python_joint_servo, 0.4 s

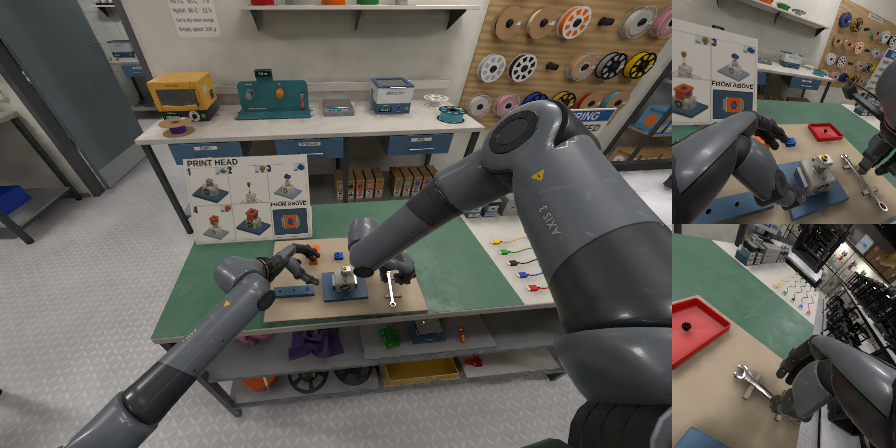R joints 101 44 -135 102 91 -69 168, 536 -280 65, 0 0 -100, -14 -99 0, 25, tips 17 25 124, 25 67 125, 6 68 125, -13 40 67. L joints 24 26 -42 101 39 -41 58, 578 -56 120, -10 -74 -67, -99 14 0, 69, tips 17 -4 124, 27 -89 125, 6 -90 125, -13 -40 66. Torso joints 757. Camera 133 -18 668, 73 -17 -66, -22 -98 0
right.servo_j([1.765, 0.764, -2.361, 1.774, 1.582, -1.197, 2.939])
right.gripper.move(0.025)
right.move_thumb(0.017, 0.025, 0.124)
right.move_index(0.025, 0.067, 0.125)
right.move_middle(0.006, 0.068, 0.125)
right.move_ring(-0.013, 0.040, 0.067)
left.servo_j([0.416, 0.457, -0.734, 1.756, 0.678, -0.710, 1.012])
left.gripper.move(0.069)
left.move_thumb(0.017, -0.004, 0.124)
left.move_index(0.027, -0.089, 0.125)
left.move_middle(0.006, -0.090, 0.125)
left.move_ring(-0.013, -0.040, 0.066)
torso.move(0.757)

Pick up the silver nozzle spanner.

right.servo_j([1.765, 0.763, -2.361, 1.774, 1.583, -1.197, 2.939])
right.gripper.move(0.021)
right.move_thumb(0.017, 0.028, 0.123)
right.move_index(0.025, 0.065, 0.124)
right.move_middle(0.006, 0.065, 0.124)
right.move_ring(-0.013, 0.040, 0.066)
left.servo_j([0.413, 0.364, -0.771, 1.655, 0.612, -0.645, 1.012])
left.move_index(0.028, -0.089, 0.125)
